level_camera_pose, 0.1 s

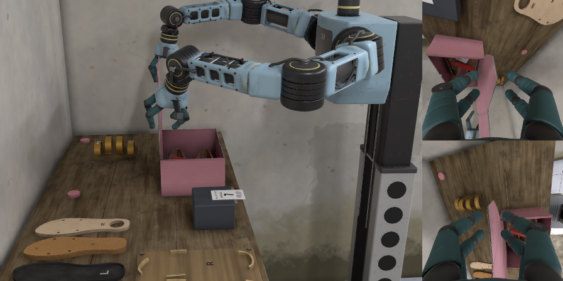R -171 385 1768, -17 98 5, 98 18 -7, 30, tips 19 -23 131, 19 23 131, -19 22 131, -19 -23 131. L -130 397 1303, -30 80 51, -93 -14 -33, 46, tips 18 31 131, 19 -31 131, -19 -31 131, -19 31 131. Base. Camera 677, 0 33 94, 100 0 0
R457596692483598505598518493030t500500500i500500500m500500500r500500500 L468599576470580551407486467046t500500500i500500500m500500500r500500500 B500500500

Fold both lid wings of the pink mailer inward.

R456604693483598505598518493031 L465606580470580551407486467036t500495500i500505500m500506500r500495500
